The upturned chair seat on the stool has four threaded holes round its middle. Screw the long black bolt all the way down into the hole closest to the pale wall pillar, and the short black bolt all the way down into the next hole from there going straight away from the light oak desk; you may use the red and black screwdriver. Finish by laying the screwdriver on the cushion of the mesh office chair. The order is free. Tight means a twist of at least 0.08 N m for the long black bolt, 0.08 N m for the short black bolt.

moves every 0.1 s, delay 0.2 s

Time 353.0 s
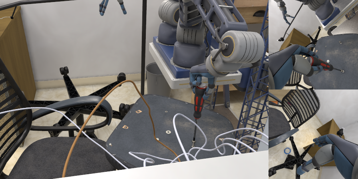C531 R478583554500600500402500482081t513490603i518589604m503590605r489590602e562506608 L549604422497600504547505412021t513480604i519447605m506445605r492464547e545536471

L501498501500496500500
L501498501500476500500
L500498501500454500500e511482514
L500498500500444501500
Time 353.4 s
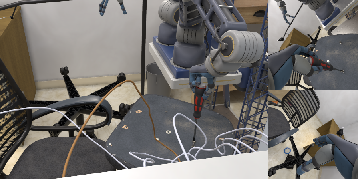C531 R478583554500600500402500482081t513490603i518589604m503590605r489590602e562506608 L549604422497600503553504415021t513480604i519447605m506445605r492464547e546535472

L500498500499442501500
L500498500500442500500
L500498500500442500500
L500498500500442500500
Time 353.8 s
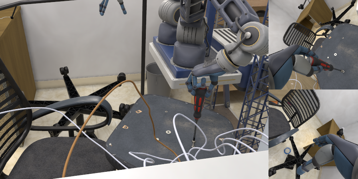C531 R478583554500600500402500482081t513490603i518589604m503590605r489590602e562506608 L549603421495600499598504482021t513480604i519447605m506445605r492464547e548524484

L501498500500442500500
L501499500499443500500
L502499500499447500500
L502500500500467500500t500478493i500506498
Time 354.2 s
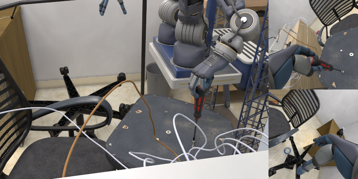C531 R478583554500600500402500482081t513490603i518589604m503590605r489590602e562506608 L549603421497600496577505564021t513480604i519447605m506445605r492464547e546514502

L501501500500492500500
L501501499500522499500
L500500500500546499500
L501500501499557500500
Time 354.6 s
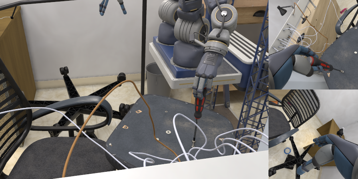C531 R478583554500600500402500482081t513490603i518589604m503590605r489590602e562506608 L549604421498600495551505586021t513480604i520447605m506445605r492464547e546513505

L501500502500559500500
L502500501500559500500
L502500501500559500500
L502500501501558501500
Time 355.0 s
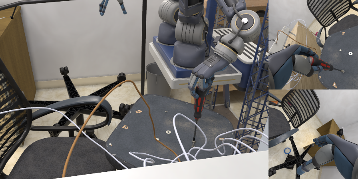C531 R478583554500600500402500482081t513490603i518589604m503590605r489590602e562506608 L549604421496600498598504521021t513480604i521447605m506445605r492464547e547522487

L501500501501558500500
L502500501500558500500
L502500501500554500500
L501499500500534500500
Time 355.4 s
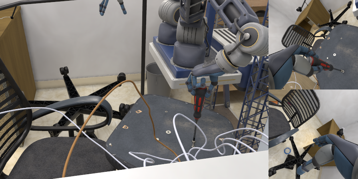C531 R478583554500600500402500482081t513490603i518589604m503590605r489590602e562506608 L549604422496600502578504438021t513480604i521447605m506445605r492464547e547533474

L500498500500508500500
L500498501500477500500
L500498501500454500500e511483514
L500498500500444500500
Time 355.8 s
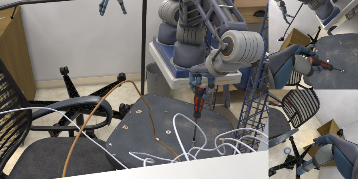C531 R478583554500600500402500482081t513490603i518589604m503590605r489590602e562506608 L549604422497600503552504415021t512480604i521447605m506445605r492464547e546535472

L500498500500442501500t502478493
L500498500499442501500
L500498500499442500500
L500498500500442500500
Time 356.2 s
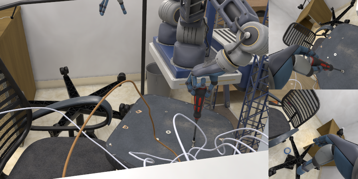C531 R478583554500600500402500482081t513490603i518589604m503590605r489590602e562506608 L549603421495600500598505482021t512480604i521447605m506445605r492464547e548524484

L501498500500442500500
L501499500500442500500
L501499500500446500500
L502500500499467500500
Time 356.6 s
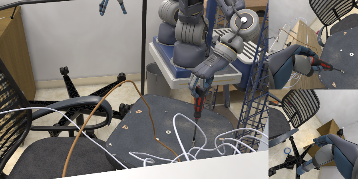C531 R478583554500600500402500482081t513490603i518589604m503590605r489590602e562506608 L549603421497600496577505564021t513480604i521447605m506445605r492464547e546514503

L502501500499493500500
L501500500500523499500
L500500500500546499500
L501500500500556500500
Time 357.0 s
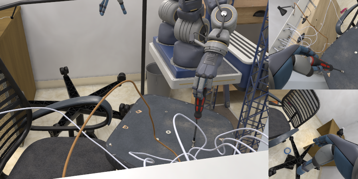C531 R478583554500600500402500482081t513490603i518589604m503590605r489590602e562506608 L549604421498600495551505586021t513480604i521447605m506445605r492464547e546513506

L501500501500559500500
L501500502500559500500
L502500502501558500500
L502500501501558500500
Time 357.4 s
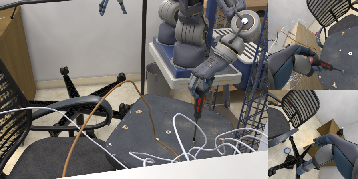C531 R478583554500600500402500482081t513490603i518589604m503590605r489590602e562506608 L549604421496600497598504520021t513480604i521447605m506445605r492464547e547522487

L501500501500558501500
L501500501500558501500
L502500501501554500500
L501500500501533500500
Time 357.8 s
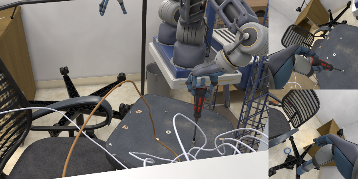C531 R478583554500600500402500482081t513490603i518589604m503590605r489590602e562506608 L549604422496600501578504438021t513480604i521447605m506445605r492464547e547533474

L500500500500512500500
hold
hold
L500498501
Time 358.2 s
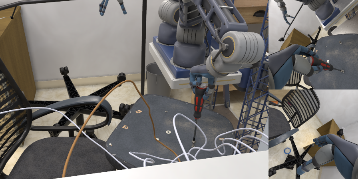C531 R478583554500600500402500482081t513490603i518589604m503590605r489590602e562506608 L549604422497600504546505411021t513480604i521447605m506445605r492464547e545536471

L500498501500495500500t502478493
L501498501500475500500
L501498500500454500500
L500498500500444500500e510476522
